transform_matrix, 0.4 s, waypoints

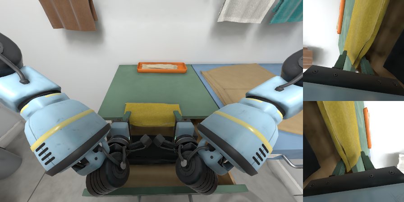R 487 -101 805, 95 1 -33, 33 -1 95, 44. L 484 93 808, 94 -2 -33, -33 -1 -94, 40. Base. Head 0 45. Camera 241 0 1156, 71 0 -71, 0 -100 0
right matrix: -0.006 0.326 0.945 0.487 1.000 -0.007 0.009 -0.101 0.010 0.945 -0.326 0.805; gripper: 0.044
left matrix: -0.012 -0.328 0.945 0.484 -1.000 -0.008 -0.015 0.093 0.012 -0.945 -0.328 0.808; gripper: 0.040
base: 0.000 0.000 0.000
head: -0.002 0.786

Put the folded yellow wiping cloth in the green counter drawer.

right matrix: 0.022 0.326 0.945 0.484 1.000 -0.017 -0.018 -0.101 0.010 0.945 -0.326 0.814; gripper: 0.032
left matrix: -0.012 -0.326 0.945 0.483 -1.000 -0.007 -0.015 0.093 0.012 -0.945 -0.326 0.813; gripper: 0.032
head: -0.003 0.783
